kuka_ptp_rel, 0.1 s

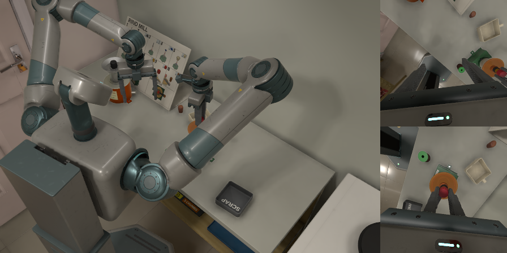R joints 132 29 -127 121 -63 62 158, 495 -143 201, 0 0 -100, 100 9 0, 27. L joints 130 29 -107 126 -59 75 -54, 423 97 269, 0 1 -100, 63 -77 0, 111. Torso joints 644. Base. Camera -386 -627 1217, 59 36 -72, 51 -86 0

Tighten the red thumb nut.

R: GRIP(39.0)
